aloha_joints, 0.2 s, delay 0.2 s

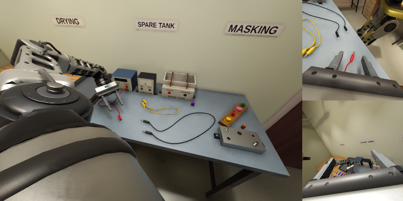R joints 94 17 -40 123 -110 60 50, 291 100 578, 27 96 -7, 95 -27 -14, 110. L joints 59 93 -101 65 -28 91 -140, 228 510 73, -1 -79 -61, -100 2 0, 56. Torso joints 438. Base. Head 50 42. Camera 94 64 498, 48 57 -67, 77 -64 0
[1.032, 1.625, -1.770, 1.129, -0.489, 1.590, -2.447, 0.51, 1.638, 0.290, -0.698, 2.150, -1.914, 1.056, 0.864, 1.00, 0.438, 0.000, 0.000, 0.000, 0.874, 0.734]

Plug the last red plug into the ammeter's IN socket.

[1.018, 1.524, -1.766, 1.052, -0.583, 1.658, -2.558, 0.51, 1.638, 0.290, -0.697, 2.150, -1.914, 1.056, 0.865, 1.00, 0.438, 0.000, 0.000, 0.000, 0.873, 0.734]
